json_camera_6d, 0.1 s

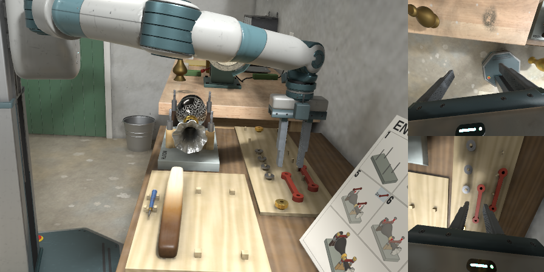R 214 64 952, -6 94 33, 100 5 5, 40. L -248 -396 1585, -6 94 33, 27 33 -91, 128. Base. Camera 1237, 5 -94 -33
{"right": {"position": [0.214, 0.064, 0.952], "rotation": [-0.028, -0.334, 0.942, 0.998, 0.045, 0.046], "gripper": 0.040}, "left": {"position": [-0.248, -0.396, 1.585], "rotation": [0.963, -0.037, 0.268, 0.265, 0.330, -0.906], "gripper": 0.128}, "base": [0.000, 0.000, 0.000]}

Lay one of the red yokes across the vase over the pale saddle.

{"right": {"position": [0.224, 0.076, 0.944], "rotation": [-0.028, -0.329, 0.944, 0.998, 0.037, 0.043], "gripper": 0.040}, "left": {"position": [-0.248, -0.395, 1.585], "rotation": [0.963, -0.036, 0.269, 0.265, 0.329, -0.906], "gripper": 0.128}, "base": [0.000, 0.000, 0.000]}
